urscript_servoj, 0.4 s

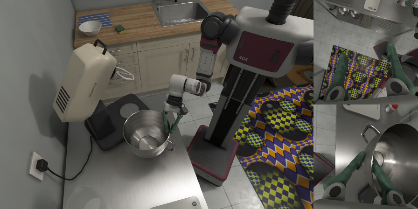R joints 12 -5 126 3 -99 -33, 469 -204 177, 61 16 -78, 53 -82 24, 4. L joints 55 120 105 -47 105 21, 251 295 588, 42 -14 -90, -23 -97 5, 100. Torso joints 931. Camera 846 -19 878, -52 -34 -78, -52 85 -2
servoj([0.2031, -0.0864, 2.2002, 0.0559, -1.7255, -0.5770]) # right
rq_move(246) # right
servoj([0.9528, 2.0900, 1.8411, -0.8197, 1.8260, 0.3662]) # left
rq_move(0) # left
set_torso([0.931])

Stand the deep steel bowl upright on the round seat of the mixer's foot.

servoj([0.0377, 0.1632, 2.3466, 0.1320, -1.6890, -0.2986]) # right
rq_move(255) # right
servoj([0.9730, 2.0734, 1.8434, -0.8277, 1.8432, 0.3811]) # left
